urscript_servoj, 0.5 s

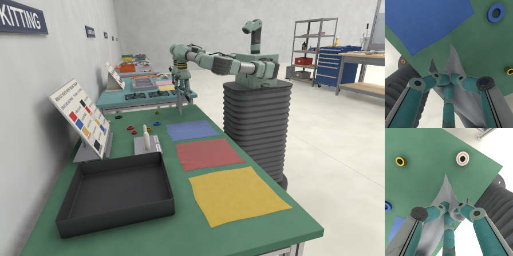R joints 107 19 -94 83 -113 115 29, 536 -72 165, 0 0 -100, -100 5 0, 1, tips 0 -7 147, 6 6 148, -9 5 145. L joints 100 22 -83 83 -127 127 14, 544 104 162, 0 0 -100, 100 -5 0, 4, tips 0 11 144, 6 -3 143, -10 -6 142. Torso joints 314. Base. Camera 818 1464 481, -21 -91 -37, -97 24 -5
servoj([1.8612, 0.3348, -1.6334, 1.4467, -1.9709, 1.9989, 0.5023]) # right
rq_move(253) # right
set_thumb([0.000, -0.007, 0.147]) # right
set_index([0.006, 0.006, 0.148]) # right
set_middle([-0.009, 0.005, 0.145]) # right
servoj([1.7461, 0.3908, -1.4562, 1.4466, -2.2189, 2.2135, 0.2429]) # left
rq_move(248) # left
set_thumb([0.000, 0.011, 0.144]) # left
set_index([0.006, -0.003, 0.143]) # left
set_middle([-0.010, -0.006, 0.142]) # left
set_torso([0.314])
set_base([0.000, 0.000, 0.0000])

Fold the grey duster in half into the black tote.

rq_move(236) # right
set_thumb([0.000, 0.011, 0.137]) # right
set_index([-0.016, -0.009, 0.131]) # right
set_middle([0.009, -0.005, 0.133]) # right
rq_move(255) # left
set_thumb([0.000, 0.000, 0.138]) # left
set_index([-0.009, 0.005, 0.133]) # left
set_middle([0.001, 0.000, 0.136]) # left
